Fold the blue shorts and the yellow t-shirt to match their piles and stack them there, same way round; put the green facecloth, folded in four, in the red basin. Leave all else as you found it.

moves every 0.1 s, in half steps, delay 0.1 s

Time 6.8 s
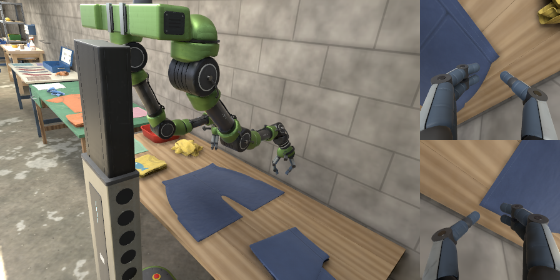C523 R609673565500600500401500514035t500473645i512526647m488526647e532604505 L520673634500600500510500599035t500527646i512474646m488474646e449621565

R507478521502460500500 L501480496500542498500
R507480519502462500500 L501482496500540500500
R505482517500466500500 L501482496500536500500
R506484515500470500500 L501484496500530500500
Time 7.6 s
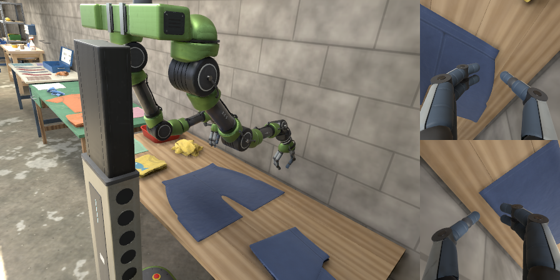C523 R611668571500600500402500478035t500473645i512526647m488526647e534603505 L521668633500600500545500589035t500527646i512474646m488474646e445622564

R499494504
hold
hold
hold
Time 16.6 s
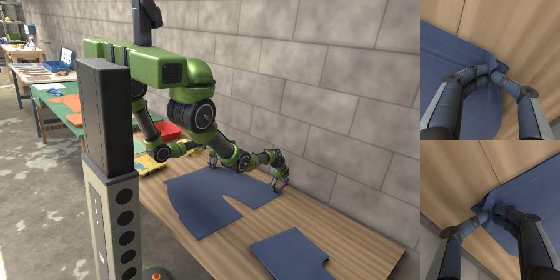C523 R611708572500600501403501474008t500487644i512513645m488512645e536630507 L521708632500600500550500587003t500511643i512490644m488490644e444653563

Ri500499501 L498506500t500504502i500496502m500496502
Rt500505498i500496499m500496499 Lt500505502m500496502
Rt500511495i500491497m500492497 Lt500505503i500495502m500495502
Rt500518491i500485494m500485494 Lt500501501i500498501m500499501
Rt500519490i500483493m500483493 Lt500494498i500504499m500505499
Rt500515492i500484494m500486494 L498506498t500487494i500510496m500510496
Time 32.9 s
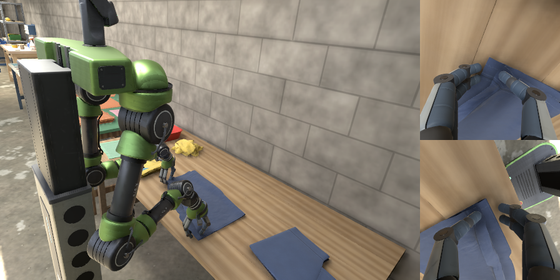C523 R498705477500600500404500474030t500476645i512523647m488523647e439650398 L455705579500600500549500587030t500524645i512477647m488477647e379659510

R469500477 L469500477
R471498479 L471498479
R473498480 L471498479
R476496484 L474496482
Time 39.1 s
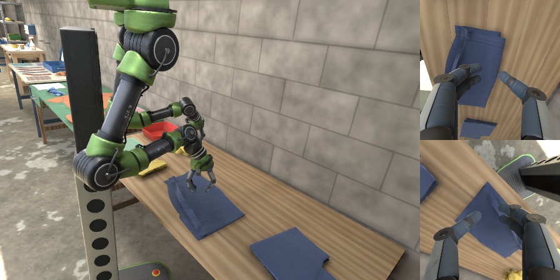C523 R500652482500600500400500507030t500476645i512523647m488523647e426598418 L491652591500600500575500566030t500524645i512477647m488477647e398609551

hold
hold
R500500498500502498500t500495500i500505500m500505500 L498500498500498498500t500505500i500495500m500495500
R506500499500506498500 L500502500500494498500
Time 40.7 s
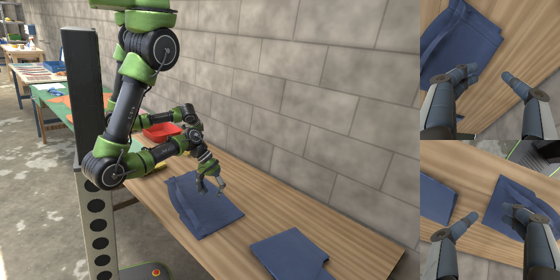C523 R512655479515599502412512547040t500471646i512528647m488528647e429601424 L494657592513599504539491592040t500529645i512472647m488472647e397609553

R531510493508542487500 L510516498496454487500
R531510495510542487500 L513516496496454487500
R529510494510542489500 L513516494496454487500
R527512494510540489500 L513516492494456487500
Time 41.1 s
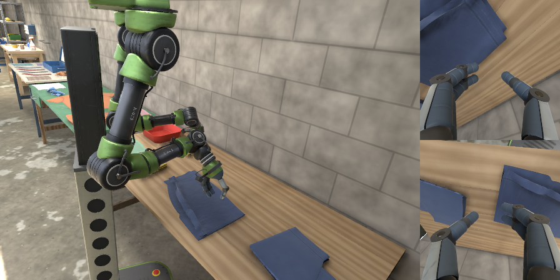C523 R517656478522598502426515565040t500471646i512528647m488528647e431603427 L496660591518598506515491598040t500529645i512472647m488472647e398610554

R525512494511540492500 L511516492494456489500
R523512494511540492500 L511516492494456489500
R523510494511540492500 L514516490492456489500
R523512495511540492500 L514516490492456489500
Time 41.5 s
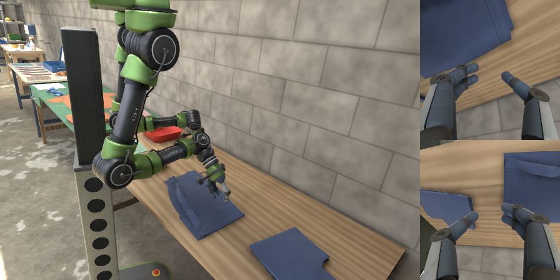C523 R521658477527596503442514581040t500471646i512528647m488528647e433605431 L499662590523597508491494599040t500529645i512472647m488472647e402610556

R521512495513540492500 L514516488491456491500
R521512497513540492500 L514516488491454491500
R519512495513540494500 L514516488489454490500
R517512497513538494500 L512516486489454490500
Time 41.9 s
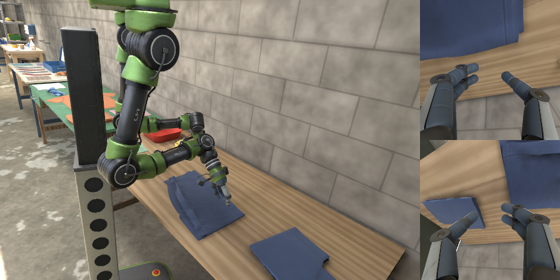C523 R525660477531595503461510592040t500471646i512528647m488528647e435607435 L501665589526596509468500595040t500529645i512472647m488472647e406611557

R517512497515538496500 L514516486487456490500
R515512496515538494500 L512516486487456490500
R515512496515538496500 L515516484487456490500
R513512496515538496500 L515514484487456490500
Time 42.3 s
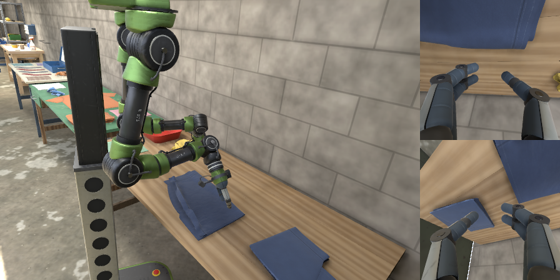C523 R528662476535594504481503598040t500471646i512528647m488528647e437608438 L504667587529595510447508584040t500529645i512472647m488472647e410612557

R512512498515538496500 L515514482487456492500
R510512498515538496500 L515514482487456492500
R510512498515538496500 L515514482487456492500
R510512498516538499500 L515514482487456492500
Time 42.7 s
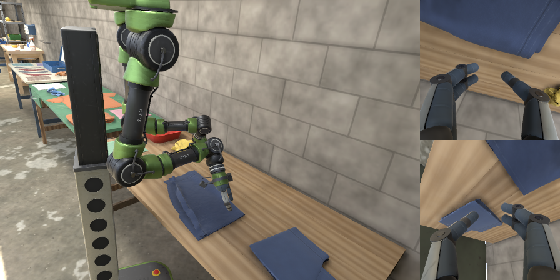C523 R530664476537593504501495600040t500471646i512528647m488528647e439609441 L506670584531594511429516569040t500529645i512472647m488472647e415612558

R509514497516538499500 L515514482485456492500
R509514497516538499500 L515514482485456492500
R508512499516538499500 L515514480485454492500
R506512499516538499500 L515514480485454492500
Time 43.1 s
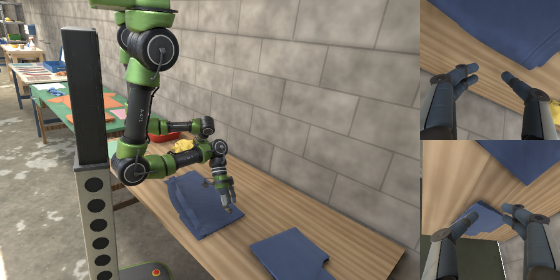C523 R532666476539592504521487597040t500471646i512528647m488528647e441610444 L509672581533594512416524549040t500529645i512472647m488472647e419612558

R504514499516536499500 L515514480483456493500
R504514499516536499500 L515514480483456493500
R502514498516536500500 L516514478483456493500
R502512498516536500500 L514514478483456493500
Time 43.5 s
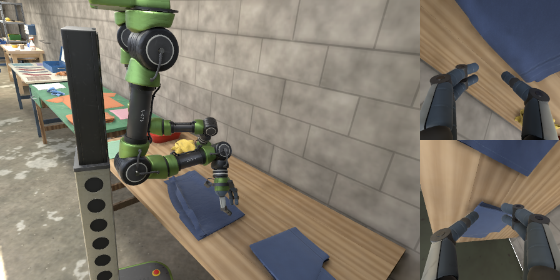C523 R533669476540591504539478589040t500471646i512528647m488528647e442610446 L512674578534593512408530525040t500529645i512472647m488472647e423612559

R502514498516536500500 L516514478483456493500
R502514498516536500500 L516514478483456493500
R502514498516538500500 L518514478483454493500
R500514500516536500500 L516514478483454493500
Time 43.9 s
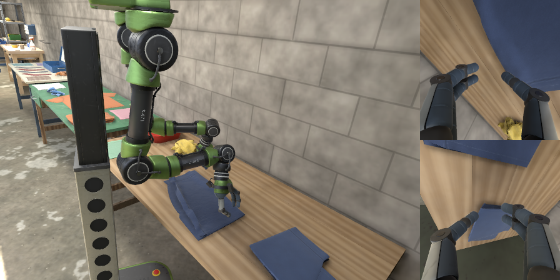C523 R534670476541591504554472580040t500471646i512528647m488528647e444611448 L514677575534593512406534503040t500529645i512472647m488472647e426612559

R500514500516536500500 L516514478483454493500
R500514500516536500500 L518512478483456493500
R498512500516536502500 L518512478483456493500
R498512500516534502500 L516512478484458496500
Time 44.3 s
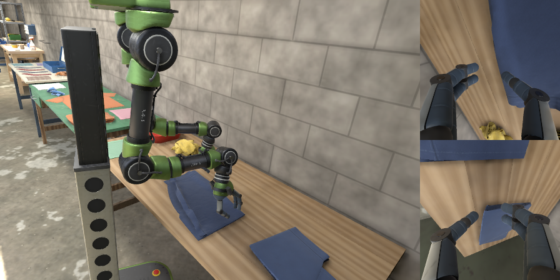C523 R534673476541591504570466563040t500471646i512528647m488528647e445611449 L517679572535593512411537475040t500529645i512472647m488472647e428612559

R498510500512526502500 L511510483488468496500
hold
hold
hold
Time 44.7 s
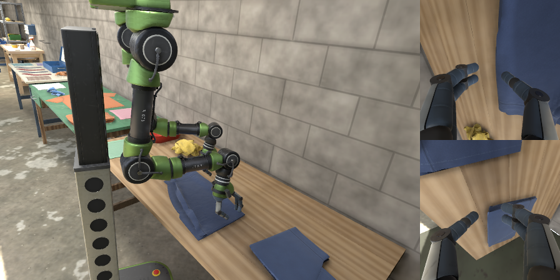C523 R534675476541591504578463551040t500471646i512528647m488528647e445611450 L519681569534593512417536458040t500529645i512472647m488472647e430611560

hold
hold
R494498501502502500500 L501498496498496500500
R492498501504506503500 L504498490496492499500
R490500502506510503500 L506498485494488501500
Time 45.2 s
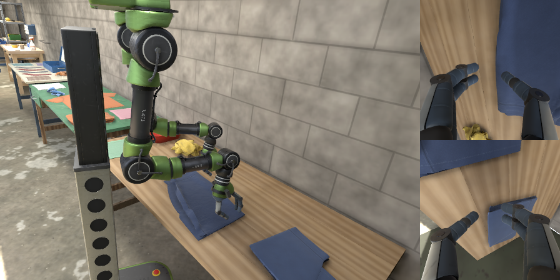C523 R534675476541591504578463550040t500471646i512528647m488528647e445611450 L519681569534593512417536457040t500529645i512472647m488472647e430611560

R488500502505514505500 L509498479493482503500
R483502503507518507500 L514500474491478503500
R479504503509520509500 L517500468490472502500
R477504505511524510500 L520500463487468504500
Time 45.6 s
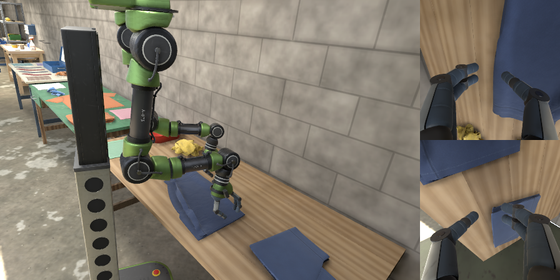C523 R532675476539592504583464543040t500471646i512528647m488528647e445611450 L521681566532594512421534448040t500529645i512472647m488472647e431611560

R473506506511528510500 L521500457487462504500
R470506508512532512500 L526502451485458504500
R469508507512536514500 L526502447485454506500
R469510507512538514500 L529504446483452505500
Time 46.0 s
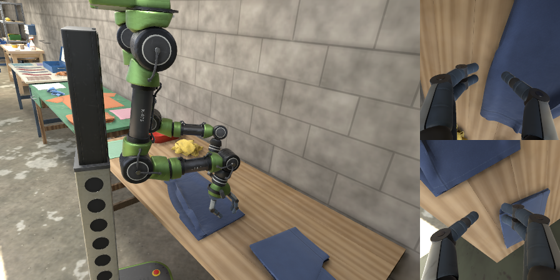C523 R528676477534594504590466528040t500471646i512528647m488528647e444611450 L525681559528595512433528431040t500529645i512472647m488472647e435611559

R467512507512538514500 L529504444485452506500
R469514507512538514500 L527508445485452506500
R468514509512538514500 L527508445487452506500
R468516509510538514500 L526508447487452504500
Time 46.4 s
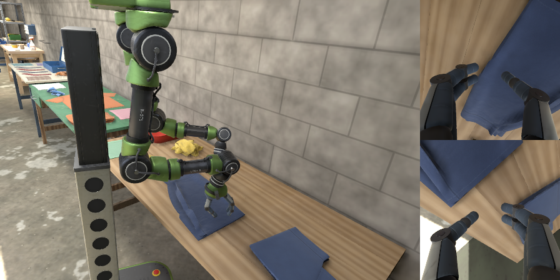C523 R524678478528596503595471510040t500471646i512528647m488528647e443611450 L529682552523597511449521416040t500529645i512472647m488472647e440610559

R470516508508536513500 L526508449487452504500
R470518508508536511500 L526510451489454504500
R472518508508534511500 L523510453489456504500
R472520508506534511500 L521512455489456504500
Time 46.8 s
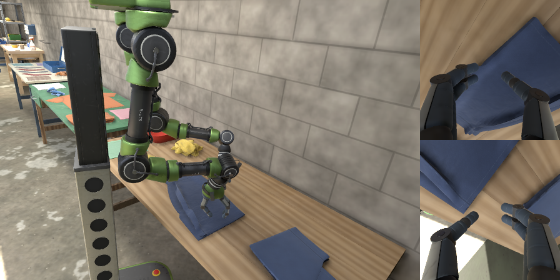C523 R519681479522598503597479487040t500471646i512528647m488528647e442611450 L534684543516598509475513404040t500529645i512472647m488472647e444609558

R472520508506534511500 L521512457489458504500
R475522506504534511500 L521514459491458505500
R475522506504532511500 L520514461491458505500
R477522506504532511500 L518514460491460503500
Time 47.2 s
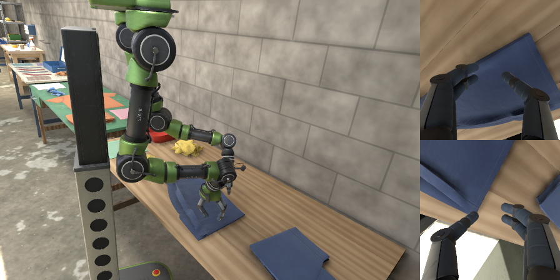C523 R515684481516599503594485469040t500471646i512528647m488528647e441610450 L537686537512599508497508400040t500529645i512472647m488472647e447608556

R476522508504530511500 L518514462491460503500
R478522509505530509500 L516516464493462503500
R480522509503528509500 L515514466493462503500
R481524507503528509500 L513516468493464503500
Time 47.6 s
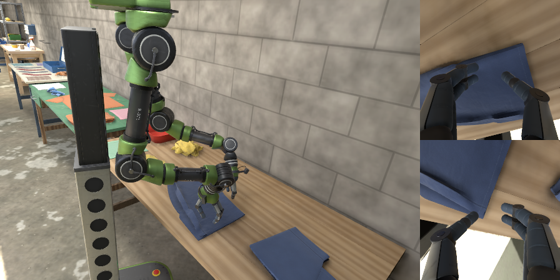C523 R512688482511599503588491454040t500471646i512528647m488528647e440610450 L540689531508600506518504402040t500529645i512472647m488472647e450607555

R483524507501528508500 L513516470493466503500
R483524507501526506500 L511520471493466503500
R483526507501526506500 L513522472493466503500
R483528507501524506500 L512524474496468501500
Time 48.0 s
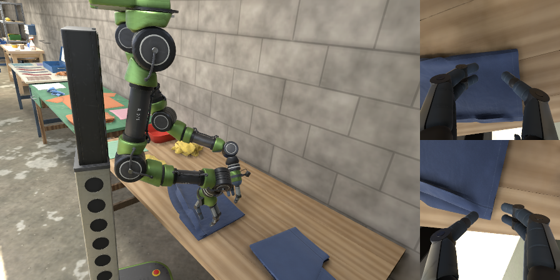C523 R509692483507600502581495442040t500471646i512528647m488528647e440610450 L542691526505600504536502407040t500529645i512472647m488472647e453606553

R485530508501524506500 L510526473496470501500
R485534506499524506500 L508532477495470503500
R487534506499522506500 L508534477495472503500
R487534506499520506500 L507534479495474503500
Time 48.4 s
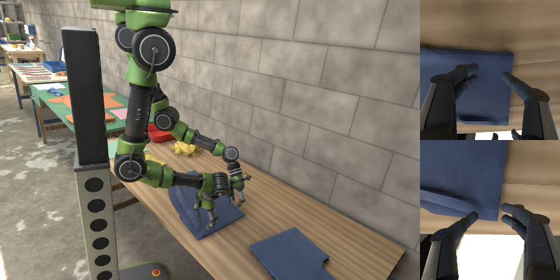C523 R507697484504600501573498432040t500471646i512528647m488528647e439610450 L544696522503600502551500414040t500529645i512472647m488472647e456604551

R489532506499518504500 L505532483498476502500
R491530505499516504500 L504530486498480502500
R491526505500514502500 L502528488498482502500
R493522503500510502500 L502522490498486500500
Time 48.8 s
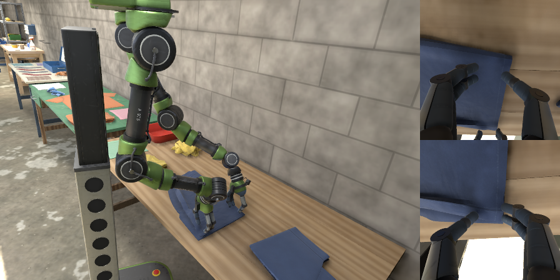C523 R506702485501600500566499425040t500471646i512528647m488528647e440610450 L545701519501600501561500421040t500529645i512472647m488472647e461602549

R493518503500508502500 L501520492498488500500
R495514503500506500500 L501514494498492500500
R495512503500506500500 L501510496500494500500
L498506498500496500500
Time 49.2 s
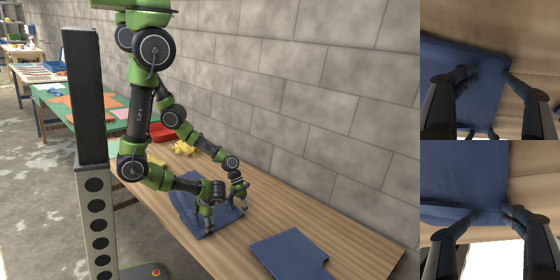C523 R505705485500600500563500422040t500471646i512528647m488528647e441610450 L546704518501600500566499425040t500529645i512472647m488472647e465600548

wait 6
R498498502
hold
hold
hold
R498500500 L498500502
